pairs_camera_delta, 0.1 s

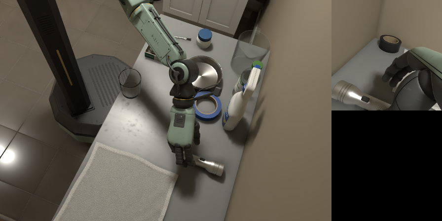R 87 131 962, 26 63 73, -36 76 -54, 60, tips 19 16 149, 30 95 150, 8 96 150, -13 49 79. Camera 1849, 6 -44 -90

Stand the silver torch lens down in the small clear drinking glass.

position x=+2 y=+1 z=-1 rotation rx=-0.2 ry=+0.1 rz=-0.1 grip=+1 thumb thumb_x=+0 thumb_y=+0 thumb_z=+0 index index_x=+0 index_y=+0 index_z=+0 middle middle_x=+1 middle_y=+0 middle_z=+0 ring ring_x=+0 ring_y=+0 ring_z=+0
